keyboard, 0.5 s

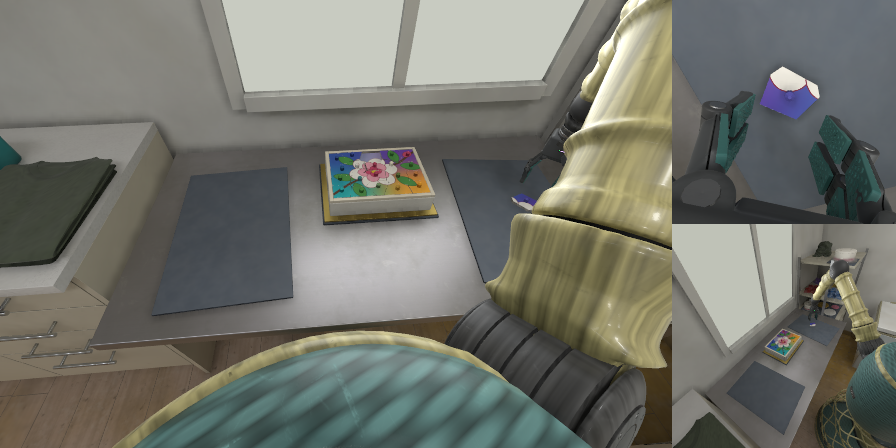R 601 561 637, 1 100 0, -78 0 62, 67. Base. Head -32 50. Camera 1430, 0 77 64, 100 0 0

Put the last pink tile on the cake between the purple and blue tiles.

> f41 s3 x37
